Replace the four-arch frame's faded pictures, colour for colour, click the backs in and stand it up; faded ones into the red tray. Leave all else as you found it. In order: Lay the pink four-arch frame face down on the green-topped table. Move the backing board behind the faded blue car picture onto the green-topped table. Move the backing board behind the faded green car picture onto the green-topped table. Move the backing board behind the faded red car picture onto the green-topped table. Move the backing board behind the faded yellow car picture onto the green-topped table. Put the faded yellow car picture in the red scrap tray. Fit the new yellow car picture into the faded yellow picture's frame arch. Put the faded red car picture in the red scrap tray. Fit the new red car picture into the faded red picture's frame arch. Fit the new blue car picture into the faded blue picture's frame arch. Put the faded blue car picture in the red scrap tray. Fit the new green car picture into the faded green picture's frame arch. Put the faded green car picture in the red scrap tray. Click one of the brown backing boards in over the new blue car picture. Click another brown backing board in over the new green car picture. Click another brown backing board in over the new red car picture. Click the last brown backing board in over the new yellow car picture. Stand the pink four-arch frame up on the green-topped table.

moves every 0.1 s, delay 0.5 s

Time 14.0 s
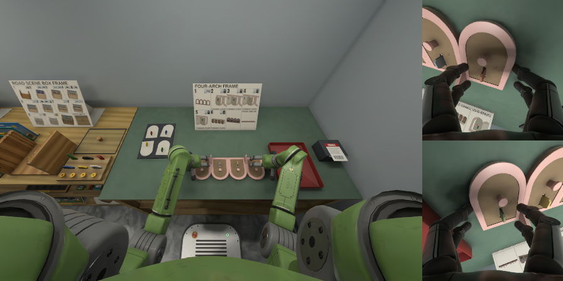C554 R571680335478592532404473512074t519460647i518551647m482551647r482449647e553630245 L484680335522592531404526489074t519540647i518449647m482449647r482551647e452636242 E500554

R500474499t499500500i500489500m500489500r500511500 L499478499t499501500i500512500m500512500r500488500
R499469499499498499500t500497500i500489500m500489500r500511500 L500474500500499500500i500512500m500512500r500488500
R498469498498495497500i500488500m500488500r500512500 L503472499499499501500i500512500m500512500r500488500
R497477497496489495500i500488500m500488500r500512500 L512474497496496502500i500512500m500512500r500488500
R496488496494484493500t500499500i500488500m500488500r500512500 L521479496493493502500i500512500m500512500r500488500
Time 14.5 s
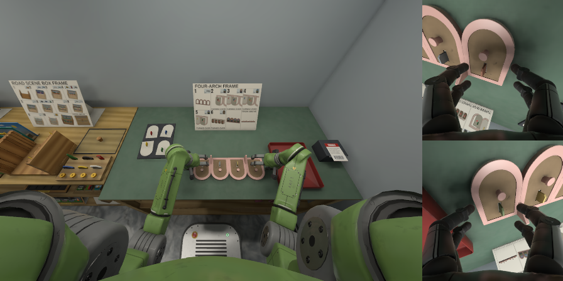C554 R571675335478592532405472513071t519463647i518550647m482550647r482450647e553629245 L483676335523592532405528489071t519538646i518450647m482450647r482550647e452635242 E500554

R496494496493480491500i500488500m500488500r500512500 L530487495490489503500i500512500m500512500r500488500
R496496495493479491500t500503500i500498499m500498499r500502499 L536493495488487504500t500496499i500503499m500503499r500497499
R495497494493478491500t500509499i500494498m500494498r500507498 L539496494487487505500t500490499i500507498m500507498r500493498
R495498494493479490500t500505500i500496500m500496500r500504500 L538497494487487504500t500496500i500504500m500504500r500496500
R495498494493479490500t500507500 L536497494487487504500t500493501
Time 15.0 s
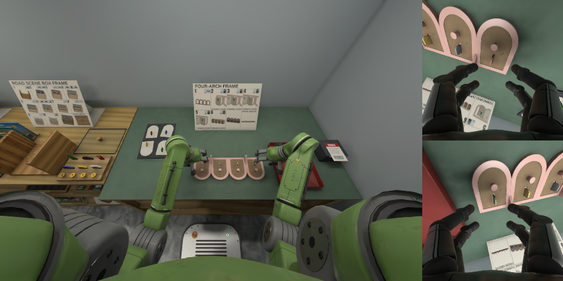C554 R571662334479594527403478504056t519461647i518533647m482533647r482467647e554625248 L486664335520593530405526484056t518540647i518468647m482468647r482532647e453631245 E500554

R495498495493480491500t500510501i500497501m500497501r500503501 L532497494488488503500t500491501
R495498495494482492500t500511500e498495507 L528498495490490503500t500488500
R496500496495485493500t500502499i500494498m500494498r500506498e498497505 L524501495492491502500t500497499i500505499m500505499r500495499e511491512
R497504496496489494500t500505498i500488496m500488496r500512496 L517505497495493501500t500495498i500511497m500511497r500489497
R498508497497492496500t500501500i500499500m500499500r500501500 L510508497496496501500t500499500i500501500m500501500r500499500
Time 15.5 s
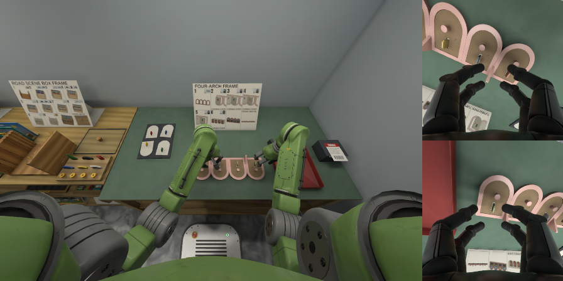C554 R569661331489599509405493470041t519467646i518523646m482523646r482477646e555618253 L504661331508599512410512459039t518534646i518478646m482478646r482522646e461623258 E500554

R498509497499495498500t500506499i500496499m500496499r500503499 L505508498t500494499i500504499m500504499r500496499
R498507498t500509498i500493498m500493498r500507498 L501506499t500498501i500493502m500493502r500507502
Rt500501501i500505501m500505501r500495501
Rr500493502 L499500499t500501501
hold
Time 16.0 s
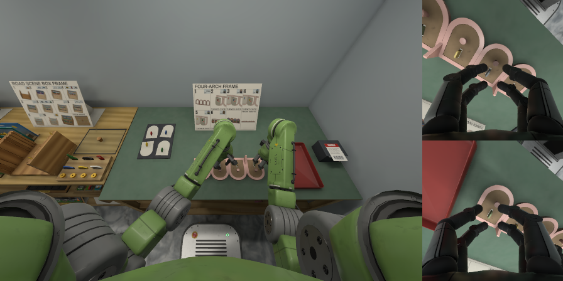C554 R567662329501600498416500445022t519477645i518515644m482515644r482485644e554616256 L516663329502600498417501444022t518523646i518485645m482485645r482515645e471616268 E500554

Li500499500m500499500r500501500
B499500500
B493500501
B486500503
B483500503
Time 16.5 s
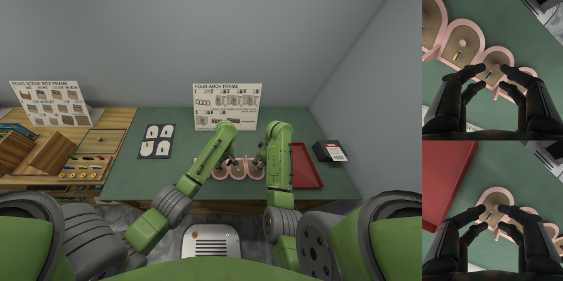C554 R567665328502600497418500443022t519480646i518518646m482518646r482482646e553617255 L517665329502600497418500443025t518521647i518480647m482480647r482521647e472616269 E500554

hold
hold
hold
hold
hold
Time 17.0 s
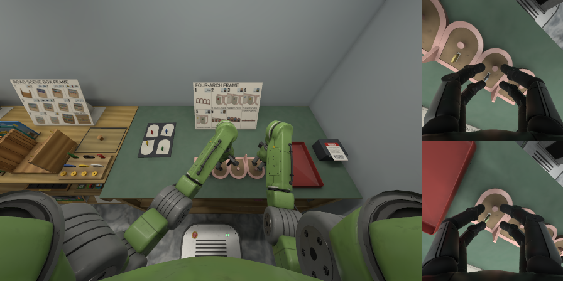C555 R567665327502600497418500443025t519479647i518521646m482521646r482479646e553616254 L517665328502600497418500443026t518521647i518479647m482479647r482521647e472616268 E500554

hold
hold
hold
hold
hold
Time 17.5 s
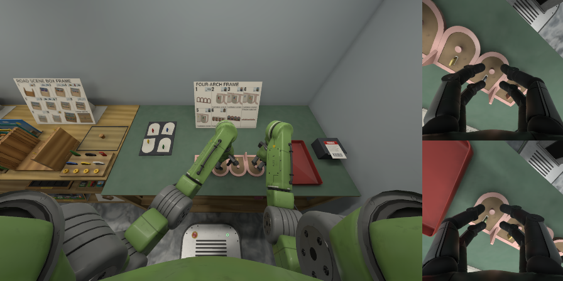C555 R567665328502600497418500443025t519479647i518521646m482521646r482479646e553617254 L517665329502600497418500443026t518521647i518479647m482479647r482521647e472616268 E500554

hold
R500504499 L500504499
R500509498 L500509497
R501518497 L500518497
R502524498 L501525498
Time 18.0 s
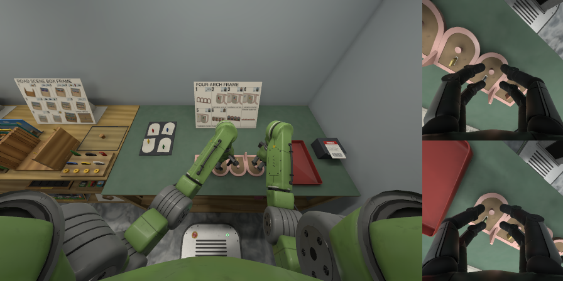C554 R567665329502600498418500443025t519479647i518521646m482521646r482479646e553617256 L517665329502600497417500443026t518521647i518479647m482479647r482521647e472616269 E500554

R501528498 L501529498
R501526499t500503500i500498500m500498500r500502500 L501527499t500497500i500503500m500503500r500497500
R500520499t500505500i500496500m500496500r500504500 L500520499t500495500i500505500m500505500r500495500
R500513499t500505500 L499512499t500495500i500505500m500505500r500495500
R499506499t500505500i500496500m500496500r500504500 L499505498t500495500i500506500m500506500r500494500
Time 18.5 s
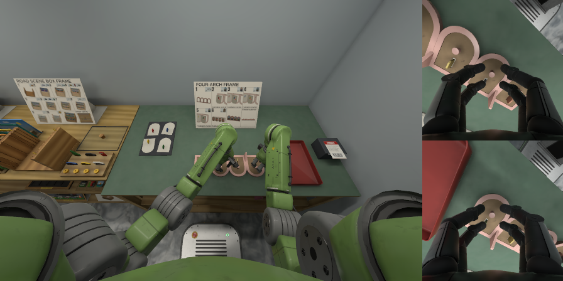C554 R568670328502600497418500443025t519479647i518521646m482521646r482479646e553619255 L517670329502600497418500443026t518521647i518479647m482479647r482521647e472618269 E500554

Rt500505500i500496500m500496500r500504500 Lt500495500i500506500m500506500r500494500
R499499499500500500500t500505500i500496500m500496500r500504500 Lt500495500i500506500m500506500r500494500
Rt500505500i500496500m500496500r500504500 Lt500495500i500506500m500501500r500494500
Rt500505500i500496500m500496500r500499500 Lt500495500i500506500m500500499r500499500
Rt500505500i500496500m500501500r500499500 Lt500495500i500506500r500500499
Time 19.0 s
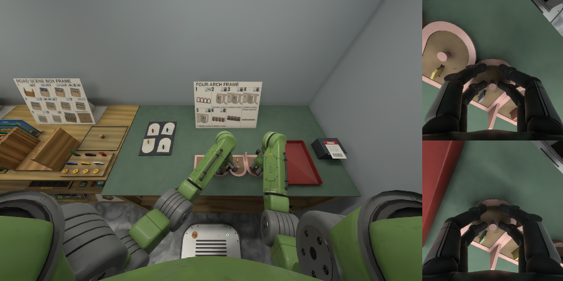C554 R568681328502600497418500443017t519484647i518517646m482517646r482483646e553624254 L518681328502600497417500443017t518516647i518483647m482483647r482517647e471623268 E500554

Rt500505500i500496501m500501500 Lt500495500i500505500r500500499
Ri500496501 Lt500497498i500506497m500509497r500490497
R500500499i500495500r500501500 L500500500t500492495i500514492m500518493r500481492
R500501499i500498499m500499500r500502500 L500501500t500498498i500506496m500509497r500490497
R500502499502500501500t500506497i500491496m500492497r500509497 L500501499502500501500t500499499i500503498m500506498r500493498
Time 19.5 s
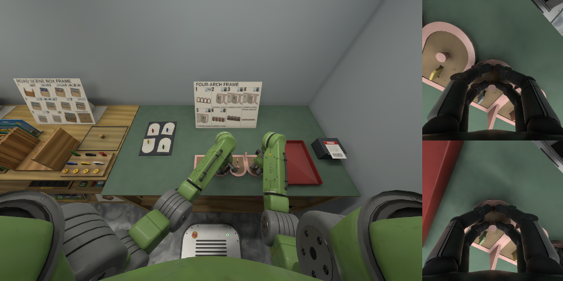C554 R568681328502600497418500443004t519492647i518512646m482514647r482485647e553624254 L518681328502600497417500443001t518508647i518492647m482485647r482513648e471623268 E500554

R500502499503500502500t500507496i500490495m500490496r500510496 L500502498503500502500
R500502498506500504500t500514493i500481491m500481492r500519492 L500502498505500504500i500502499
R500502498507500505500t500518490i500474485m500475487r500525487 L500502498507500505500t500495498i500507497m500510496r500489496
R500503498508500505500i500475486r500525487 L500502498508500505500t500489495i500516492m500520491r500479490
R500504498506500505500 L500503498507500504500t500484492i500523487m500528486r500471484
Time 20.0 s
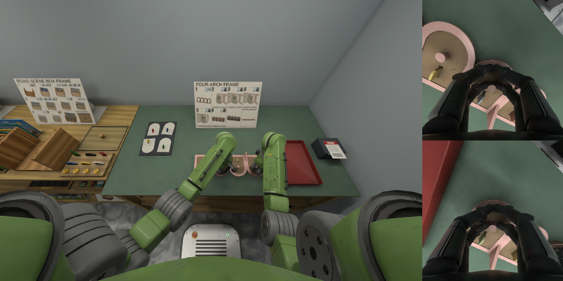C554 R568681328502600497418500443000t519495647i518509647m482514647r482485647e553624254 L518681328502600497418500443000t518507646i518495646m482487647r482511647e472623268 E500554

R499504498504500503500 L499504499504500503500r500473485
L499504500
R499501499498500499500 L499501500498500499500
R498498500495500498500 L499497500496500497500
R498494501494500497500 L498493501495500497500
